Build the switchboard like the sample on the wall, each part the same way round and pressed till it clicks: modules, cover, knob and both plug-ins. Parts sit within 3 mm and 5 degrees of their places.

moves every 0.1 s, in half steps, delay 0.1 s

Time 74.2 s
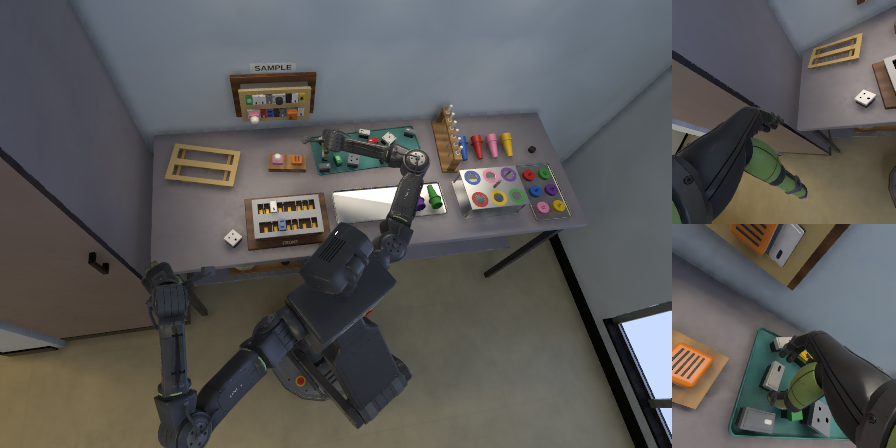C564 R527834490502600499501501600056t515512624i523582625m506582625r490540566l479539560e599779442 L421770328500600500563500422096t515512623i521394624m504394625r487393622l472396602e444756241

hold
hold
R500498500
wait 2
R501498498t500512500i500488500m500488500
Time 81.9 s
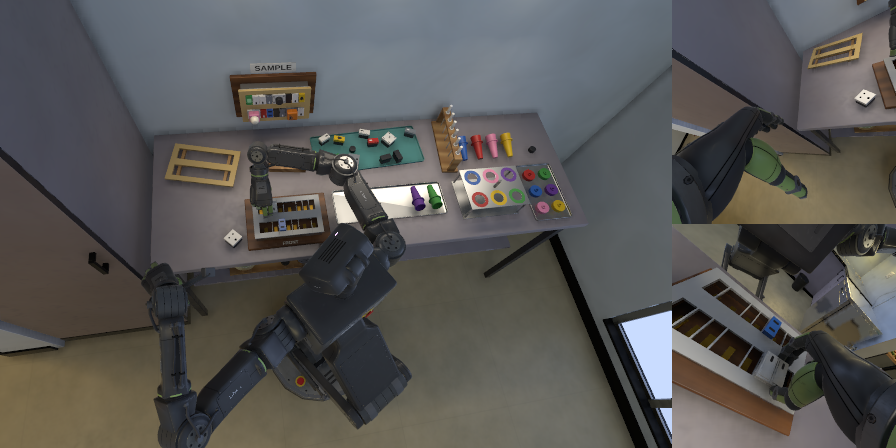C564 R473830420498600499517499402039t515519624i525573625m507574625r490543556l478542551e538787439 L421770327500600500563500422096t515512623i521394624m504394625r487393622l472396602e444755241

R502524505
R502522505t504536488i497482495m498482494
R501512503t501513498i499494499m499493499e500500500
R502502501t500499500i500501500m500501500e500492500
R502500501t500497500i501503500m501503500
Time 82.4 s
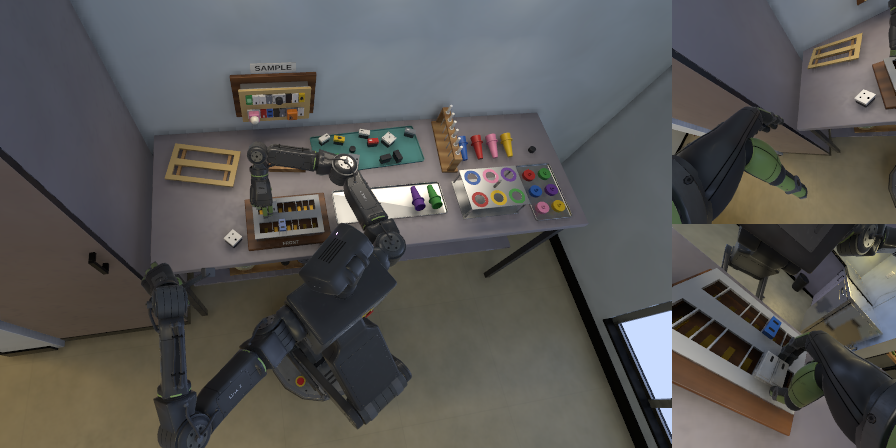C564 R473830420498600499517499402040t515519624i524574625m507574625r490543556l478542551e538787439 L421770327500600500563500422096t515512623i521394624m504394625r487393622l472396602e444755241

R502496501t500496500i500505500m501504500
R503472499t500490500i500510500m500510500r500498504l500498504
R508448502500504500500t500493500i499508500m499508500r500499503l500499503
R535444523500520500500t500498500i499502500m499502500r500498507l501498506
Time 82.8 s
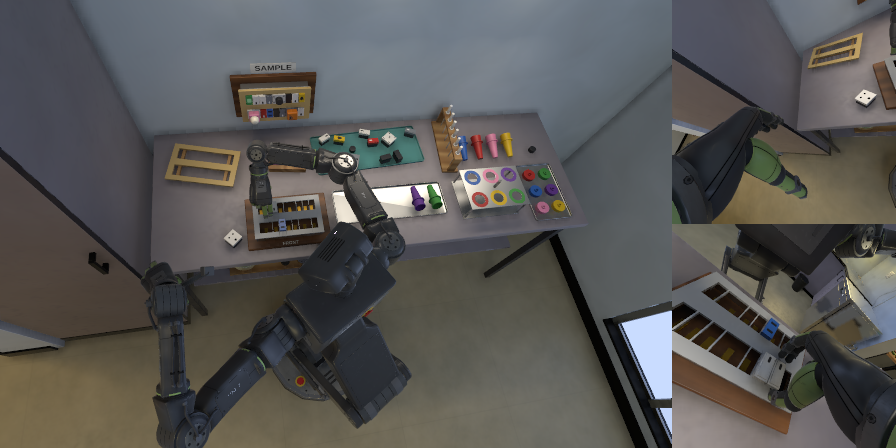C564 R473827420498600499517499401057t515511624i525582625m508582625r490542558l478541553e538785439 L421770328501600500563499422096t515512623i521394624m504394625r487393622l472396602e444755241

R566456550500540500500m499498500r500499504l500500503e597480535
R590474569502554501500r500500504l500500503e626486539
R599490574500560500500t500501500i500499500r500500502l500500502e636500530
R599496574500562500500r500500502e637508517
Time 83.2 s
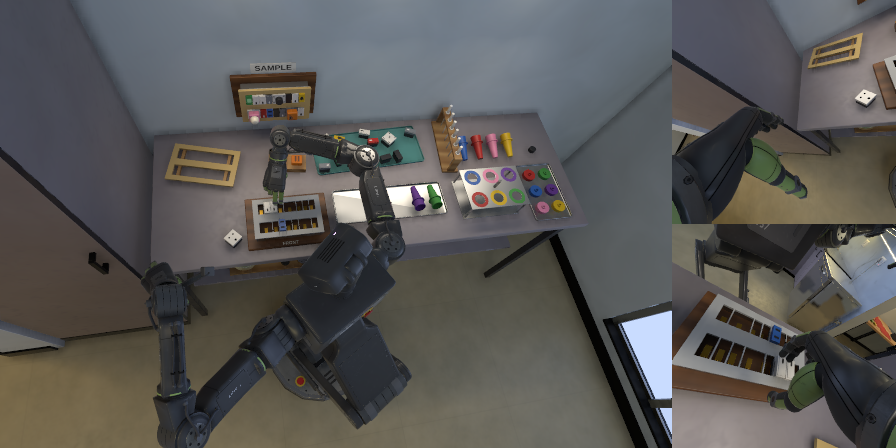C564 R487819432499600501486500401057t515511624i524582625m506582625r490541563l478540557e556781445 L421770328500600500563500422096t515512623i521394624m504394625r487393622l472396602e445755241

R597498573500562500500e633506504
R597498573500560500500r500500502l501500501e628504492
R599498574498560499500r500499501e620504481
R600498577500562500500r500499501e613504473
